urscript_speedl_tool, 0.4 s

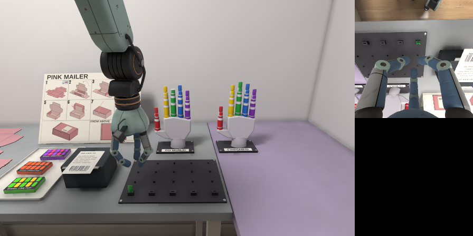R -121 303 485, 0 100 1, -85 0 53, 22, tips 0 -19 147, 17 10 147, -17 10 146. Base. Camera 400, -1 36 93, 100 3 0

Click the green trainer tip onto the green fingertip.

speedl(in_tool([0.075, -0.011, 0.088, 0.01, 0.02, 0.02]), a=5)
rq_move(215)
set_thumb([0.000, 0.000, 0.000])
set_index([0.000, 0.000, 0.000])
set_middle([0.000, 0.000, 0.000])
set_base([0.000, 0.000, 0.000])
